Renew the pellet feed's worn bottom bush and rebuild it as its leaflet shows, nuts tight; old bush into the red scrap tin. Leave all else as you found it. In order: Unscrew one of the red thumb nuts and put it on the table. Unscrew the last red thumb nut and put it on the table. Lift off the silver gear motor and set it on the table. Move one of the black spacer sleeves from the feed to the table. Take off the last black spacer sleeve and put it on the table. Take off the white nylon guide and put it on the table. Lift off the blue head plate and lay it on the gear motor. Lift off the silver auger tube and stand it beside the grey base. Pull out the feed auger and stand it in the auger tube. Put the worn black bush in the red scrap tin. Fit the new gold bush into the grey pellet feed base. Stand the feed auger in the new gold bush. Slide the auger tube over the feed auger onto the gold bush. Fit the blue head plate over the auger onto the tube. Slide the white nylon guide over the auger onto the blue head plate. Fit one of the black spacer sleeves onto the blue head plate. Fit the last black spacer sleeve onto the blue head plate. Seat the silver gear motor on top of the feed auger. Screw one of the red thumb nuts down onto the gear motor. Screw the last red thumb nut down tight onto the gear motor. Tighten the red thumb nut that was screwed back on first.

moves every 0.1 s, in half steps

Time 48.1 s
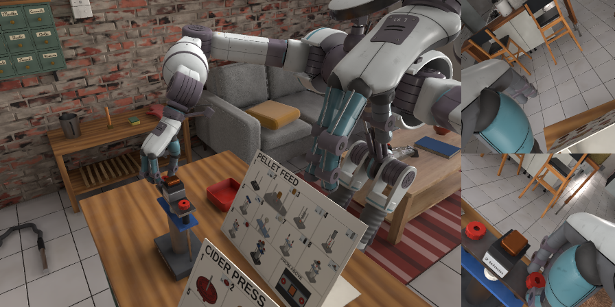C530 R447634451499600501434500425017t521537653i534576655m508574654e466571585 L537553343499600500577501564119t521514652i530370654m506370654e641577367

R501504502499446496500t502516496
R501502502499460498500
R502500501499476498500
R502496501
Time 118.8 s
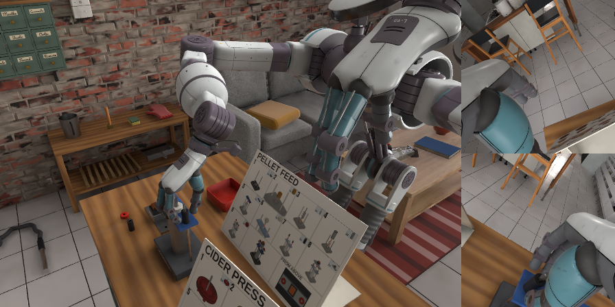C530 R463644424500600500415500448028t521534653i534583654m509583654e468575552 L537554343499600500577501564119t521514652i530370654m506370654e640577367

Rt500505500i500496500m500496500
Rt500504500i500496500m500496500
Rt500504500i500496500m500496500
Rt500504500i500496500m500496500
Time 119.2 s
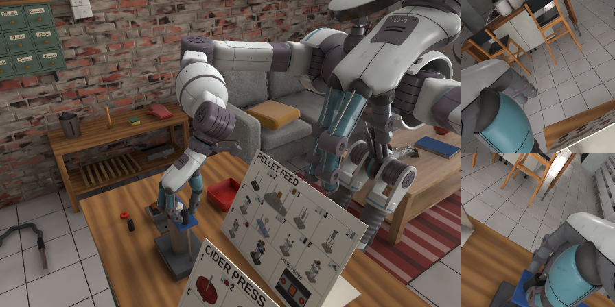C530 R463644424500600500415500448019t521539654i534578654m509578654e468575552 L537554343499600500577501564119t521514652i530370654m506370654e640577367

Rt500500499i500496500m500496500
Rt500499499i500496500m500496500
Rt500499500i500495500m500496500
Rt500499500i500495500m500496500
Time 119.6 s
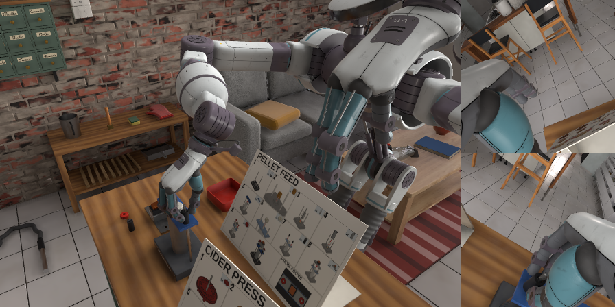C530 R463644424500600500415500448015t521538653i534573655m509573654e468575552 L537554343499600500577501564119t521514652i530370654m506370654e640577367

Ri500495500m500496500
Ri500495500m500496500
Ri499500500m500495500
Rm500495500
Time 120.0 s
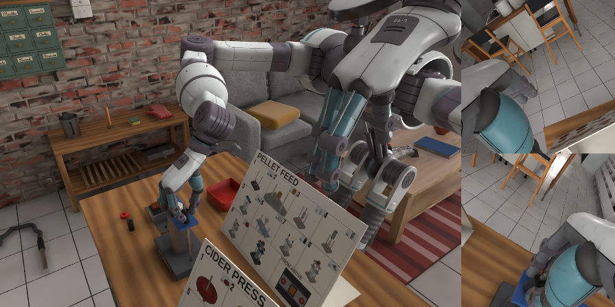C530 R463644424500600500415500448013t521537653i534571655m509569655e468575552 L537554343499600500577501564119t521514652i530370654m506370654e640577367

Rt501504499i499497499m500499499
Rt501509498i499493498m500499498
Rt501511498i499492498m499498498
R500496500
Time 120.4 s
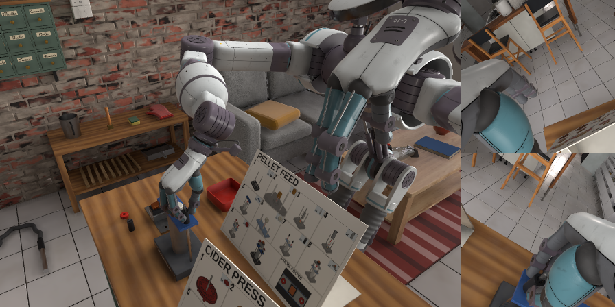C530 R463644424500600500415500448010t521539653i534570655m509569654e468575552 L537554343499600500577501564119t521514652i530370654m506370654e640577367

R500490500t501509498
R500478500m500497499
R500468500
R500460500t501509498
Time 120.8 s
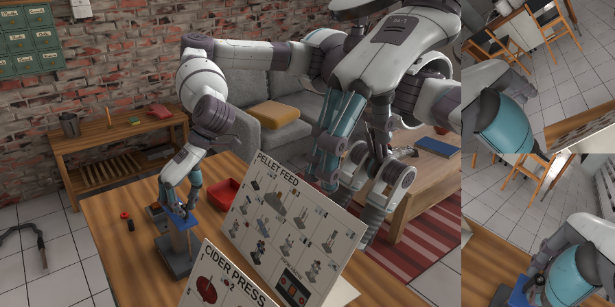C530 R463639424500600500415500448009t521539653i534570655m509568654e468573552 L537554343499600500577501564119t521514652i530370654m506370654e640577367

R500456500
R500452500
R500452500
R500460500
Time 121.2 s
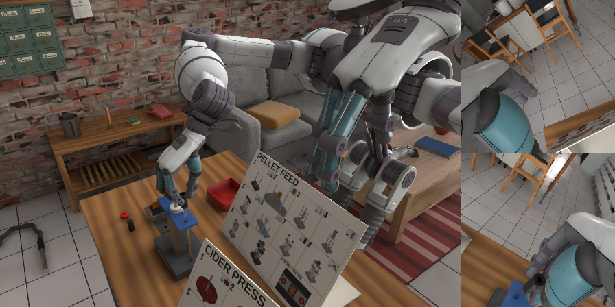C530 R463629424500600500415500448009t521539653i534570655m509568654e469568553 L537554343499600500577501564119t521514652i530370654m506370654e640577367

R498472501
R500484500
hold
R500498500
hold
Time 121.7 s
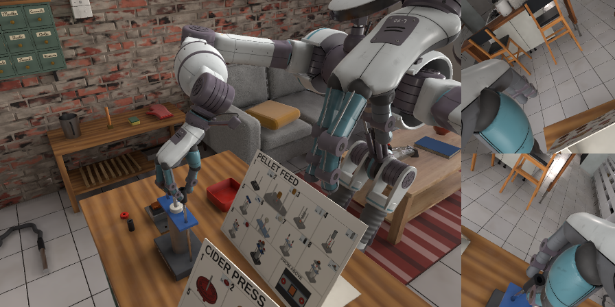C530 R463627424500600500415500448009t521539653i534570655m509568654e469566553 L537554343499600500577501564119t521514652i530370654m506370654e640577367

hold
R500502508
R497504519
R494506537
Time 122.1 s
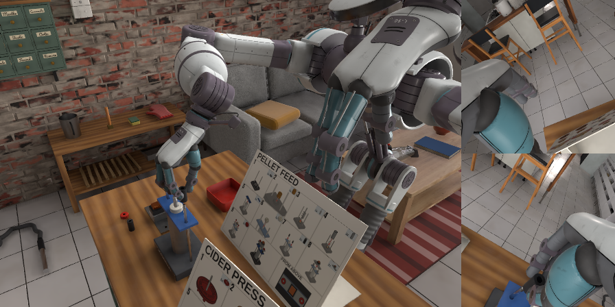C530 R463627426500600500415500448009t521539653i534570655m509568654e469567555 L537554343499600500577501564119t521514652i530370654m506370654e640577367

R490508555
R487514574
R484520592499500498500e488506593
R481526603
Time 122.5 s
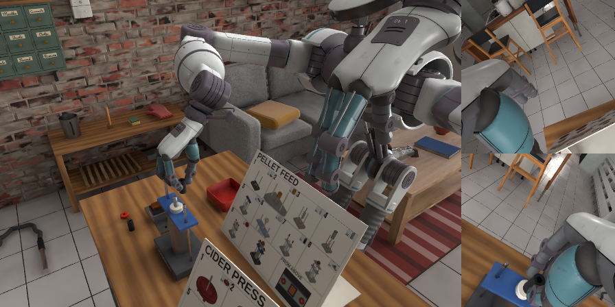C530 R461630440500600499415500448009t521539653i534570655m509568654e466568569 L537554343499600500577501564119t521514652i530370654m506370654e640577367

R480528607499500498500
R482532607t501511497i498492497
R482536607499500498500
R482544605t501509497i499493497e510524609
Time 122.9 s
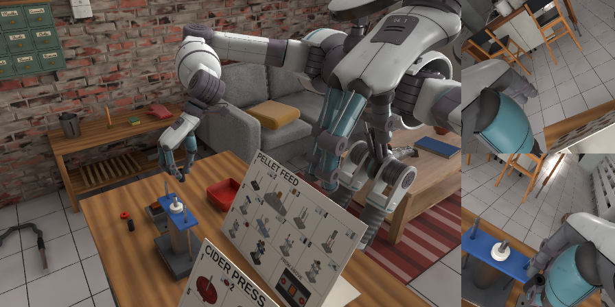C530 R457636462500600498415499447009t520539653i534570655m509568654e466573592 L537554343499600500577501564119t521514652i530370654m506370654e640577367

R483550602t502510497e515524604
R484556598500500500500t502508498m500498499e519528597
R485562594i498494498
R484572585499500498500
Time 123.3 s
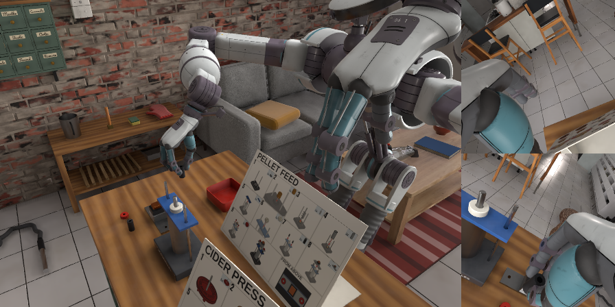C530 R453648483500600498415499447009t520539653i534569655m509568654e470579613 L537553343499600500577501564119t521514652i530370654m506370654e641577367

R487582574
R489592557
R494600539t502509498i499493498e510542528
R497600519e502542508
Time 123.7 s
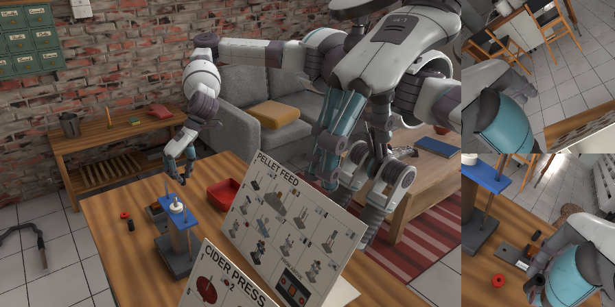C530 R451667496502600498415500447009t521539653i534570655m509568654e473588625 L537553344499600500577501564119t521514652i530370654m506370654e641577367

R500592506e498540499
R500576500t501510498m500497499e496536495
R500560500t501511497i498492497e498526492
R500544500e498520494
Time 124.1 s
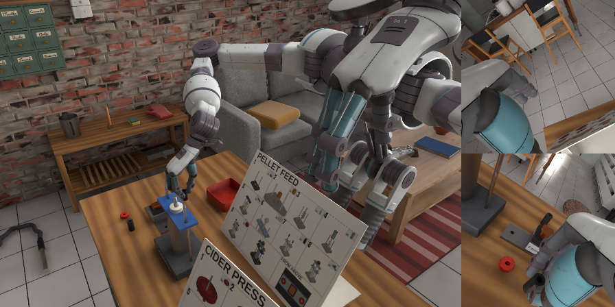C530 R451683497502600498415500447009t520540653i534570655m509569654e473595623 L536554343499600500577501564119t521514652i530370654m506370654e640577367

R502534499498500501500t502508498i498493498m500498499e499516496
R502524499
R500516500
R500510500
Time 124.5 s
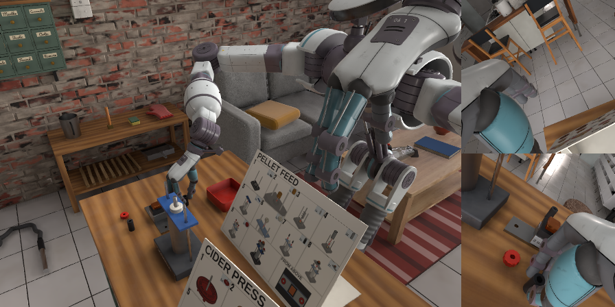C530 R451689497501600497415500447009t521539653i534570655m509569654e472598623 L537554343499600500577501564119t521514652i530370654m506370654e640577367

hold
hold
Rt501506498i499495498
Rt500502500i500498500m500499500
Rt501500500i500501500m500501500
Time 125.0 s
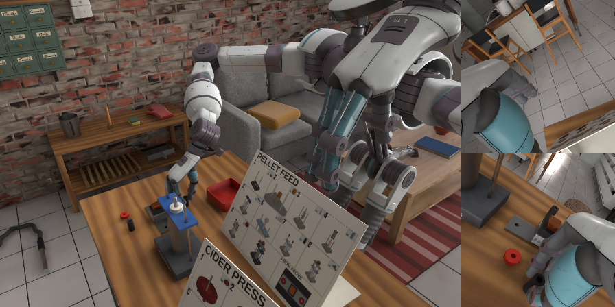C530 R451689497501600497415500447010t520539653i534570655m509569654e472598623 L537554343499600500577501564119t521514652i530370654m506370654e640577367

Rt500499500
Ri500501500m500501500
Rt500499500i500501500m500502500
Rt500497500i500503500m500504500
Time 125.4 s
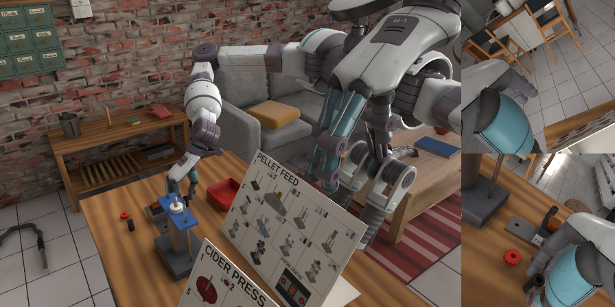C530 R451689497501600497415500447013t521537653i535572656m509570654e472598623 L537554343499600500577501564119t521514652i530370654m506370654e640577367

Rt500494500i500509499m500510500
Rt500492500i499513499m500513500
Rt501490500i499513499m500513500
Rt501489500i499511500m500512500
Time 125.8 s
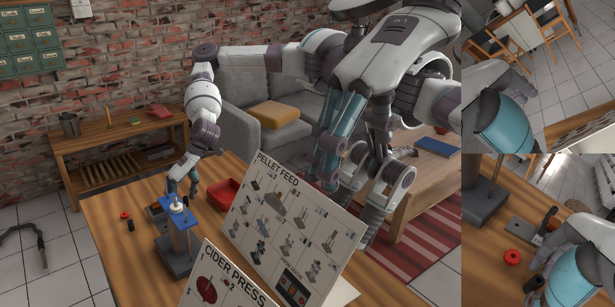C530 R451689497501600497415500447034t521529653i534584655m509584654e472598623 L537554343499600500577501564119t521514652i530370654m506370654e640577367

Rt501491500i500509500m500509500
Rt500495500
Rt500499500
Rt500501500
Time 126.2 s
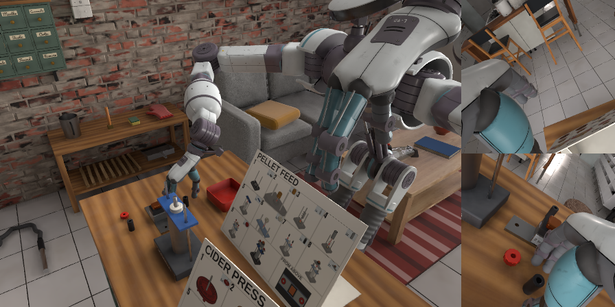C530 R451689497501600497415500447051t521521653i534593655m509592654e472598623 L537554343499600500577501564119t521514652i530370654m506370654e640577367

R500492500t500502500
R500482500t500502500
R500464500
R502450499
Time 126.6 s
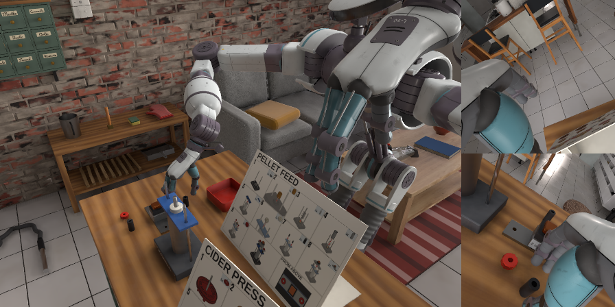C530 R451684497501600497415500447049t522523653i534593655m509592654e473597623 L536554343499600500577501564119t521514652i530370654m506370654e640577367

R505432488500494500500
R509418475500488500500e496454495
R517412458502478501500
R524414444502472501500
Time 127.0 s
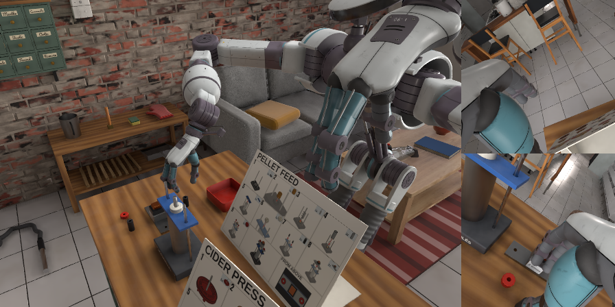C530 R454667491501600498422499438049t522523653i534593655m509593654e472589622 L537553344499600500577501564119t521514652i530370654m506370654e640577367

R529418432502466499500
R527422426502464499500
R525426420500464500500
R524432421500464500500e487458439
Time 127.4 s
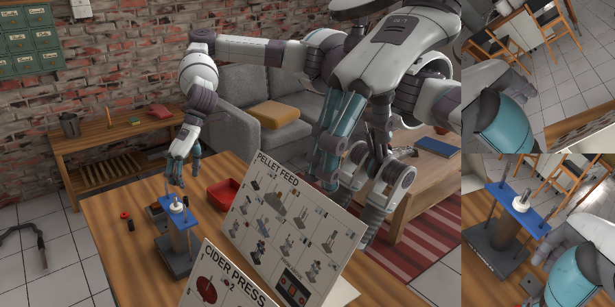C530 R460651475501600499440500420049t522523653i534593655m509593654e469580612 L537554343499600500577501564119t521514652i530370654m506370654e640577367

R521436417500462500500e488458435
R516438415500462500500
R511446412500462500500
R504450410500464500500
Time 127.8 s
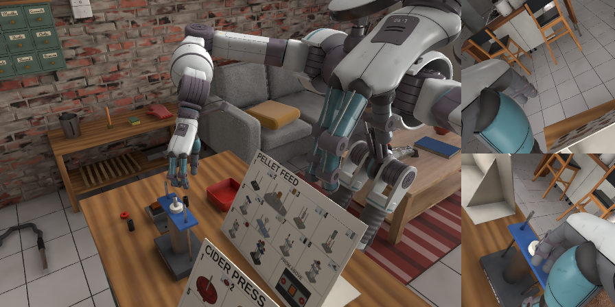C530 R463639457500600500464500407049t522523653i534593655m509593654e467573598 L537554343499600500577501564119t521514652i530370654m506370654e640577367

R494462410500466500500
R485472415500470500500
R474486430500480500500
R470498450500488500500
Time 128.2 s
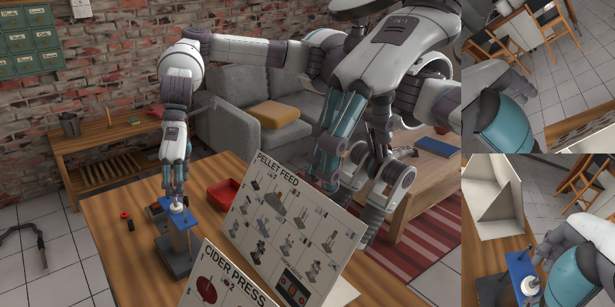C530 R459634440501600501482501402049t522523653i534593655m509593654e465573581 L537554343499600500577501564119t521514652i530370654m506370654e640577367

R473504470498494501500
R479504485
R490504494
hold
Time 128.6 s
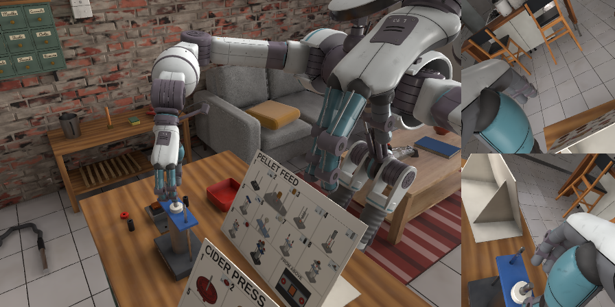C530 R455634437500600500484500401049t522523653i534593655m509593654e465575576 L536554344499600500577501564119t521514652i530370654m506370654e640577367

R500500500
hold
R500502500
R500508500e501494496
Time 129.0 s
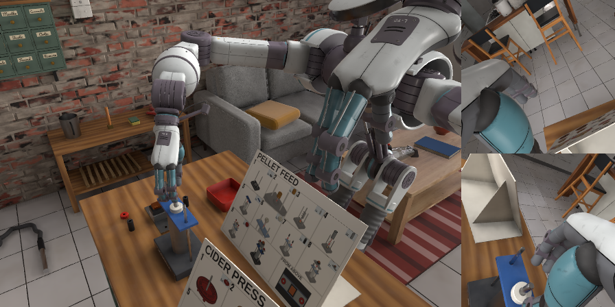C530 R455635437500600500484500401049t522523653i534593655m509593654e465575577 L537554343499600500577501564119t521514652i530370654m506370654e640577367

R500516500
R499530498
R501546498
R499550496
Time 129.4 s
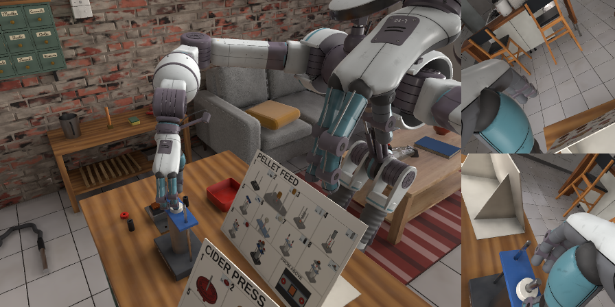C530 R455642437500600500483500401049t522523653i534593655m509593654e465577576 L537554343499600500577501564119t521514652i530370654m506370654e641577367

R499544498
R500534500
R500520500
R500510500
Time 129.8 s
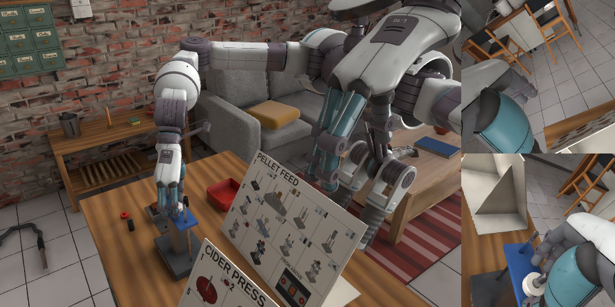C530 R455648437500600500483500401049t522523653i534593655m509593654e464581575 L537554343499600500577501564119t521514652i530370654m506370654e640577367

hold
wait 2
Rt500503500i500497500m500497500
Rt500505500i500495500m500495500
Ri500495500
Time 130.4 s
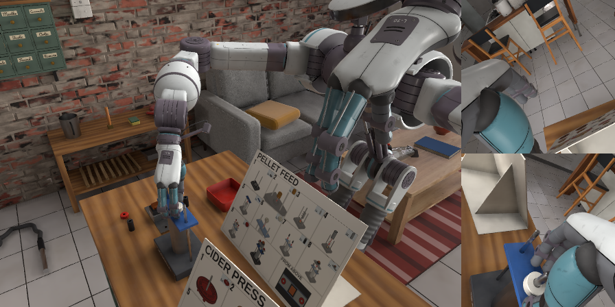C530 R455648437500600500483500401044t522525653i534590655m509590654e464581575 L537554343499600500577501564119t521514652i530370654m506370654e641577367

Rt500504500i500495500m500495500
Rt500504500i500495500m500496500
Ri500495500m500496500
Rt500504500i500495500m500496500
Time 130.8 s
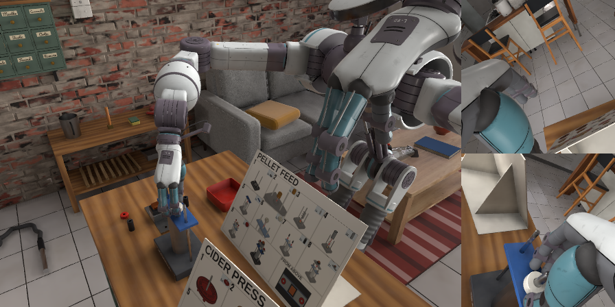C530 R455648437500600500483500401034t522530653i534584655m509584654e464581575 L537554343499600500577501564119t521514652i530370654m506370654e641577367

Rt500499500i500495500m500496500
Ri500495500m500495500
Ri500495500m500495500
Ri500498500m500495500
